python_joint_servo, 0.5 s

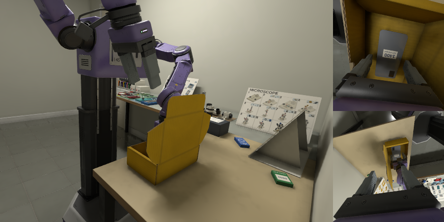R joints 149 40 15 95 -1 -69 -62, 528 -276 1071, 5 42 -91, -99 11 0, 70. L joints 86 -12 56 59 -57 -69 -8, 483 -96 788, 0 0 -100, 99 -10 0, 86. Torso joints 784. Base. Camera 829 -576 1106, -58 78 -25, 78 61 9
right.servo_j([2.604, 0.696, 0.256, 1.656, -0.011, -1.209, -1.075])
right.gripper.move(0.070)
left.servo_j([1.494, -0.201, 0.971, 1.035, -0.987, -1.210, -0.148])
left.gripper.move(0.086)
torso.move(0.784)
base.move(0.000, 0.000, 0.000)

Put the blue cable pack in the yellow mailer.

right.servo_j([2.605, 0.689, 0.251, 1.655, -0.004, -1.205, -1.081])
left.servo_j([1.739, 0.078, 0.996, 1.446, -0.971, -1.195, -0.017])
